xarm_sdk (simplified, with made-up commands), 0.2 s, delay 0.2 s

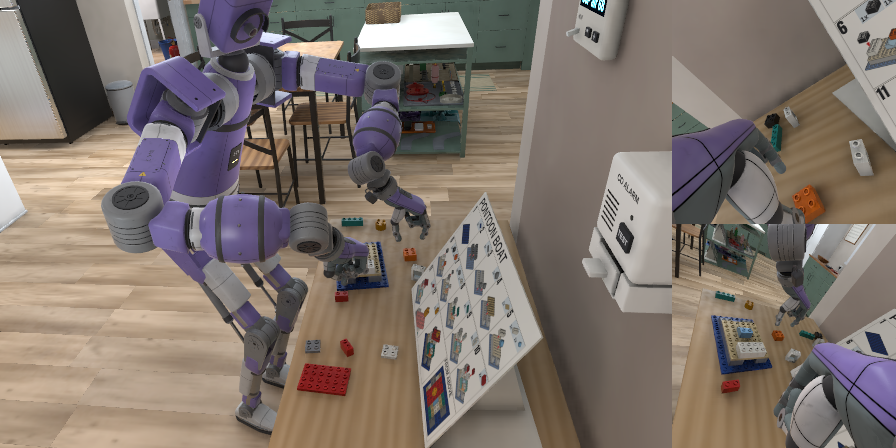R 455 -259 134, -7 3 -100, 35 94 0, 0, tips 21 44 80, 17 48 124, 6 43 74, -10 40 66. L 513 41 69, 0 1 -100, -91 -41 -1, 29, tips 15 -17 125, 15 -77 126, 6 -43 74, -10 -40 66. Base. Camera 789 -980 761, -37 77 -52, 92 39 -7
right.set_servo_cartesian([455.2, -259.2, 134.3, 180.0, -4.1, 159.4])
right.set_gripper_position(0)
right.move_thumb(21.0, 43.8, 80.3)
right.move_index(17.2, 47.9, 124.2)
right.move_middle(6.0, 43.5, 74.5)
right.move_ring(-10.3, 40.4, 66.5)
left.set_servo_cartesian([512.7, 41.4, 68.5, -179.6, 0.5, -65.6])
left.set_gripper_position(253)
left.move_thumb(14.8, -16.7, 124.9)
left.move_index(14.7, -77.0, 125.5)
left.move_middle(6.1, -43.4, 73.8)
left.move_ring(-9.9, -40.3, 65.8)
base.move(0.0, 0.0, 0.0)

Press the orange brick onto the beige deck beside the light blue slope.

right.set_servo_cartesian([455.4, -259.7, 133.9, 180.0, -4.1, 159.4])
right.move_thumb(21.0, 44.7, 81.1)
right.move_index(16.9, 48.6, 125.0)
right.move_middle(5.9, 43.0, 74.7)
right.move_ring(-10.3, 40.4, 66.4)
left.set_servo_cartesian([512.5, 41.1, 63.1, -180.0, 0.1, -65.7])
left.set_gripper_position(255)
left.move_thumb(14.6, -16.4, 124.9)
left.move_index(14.5, -77.2, 125.5)
left.move_middle(6.0, -44.3, 73.1)
left.move_ring(-9.9, -39.8, 65.4)
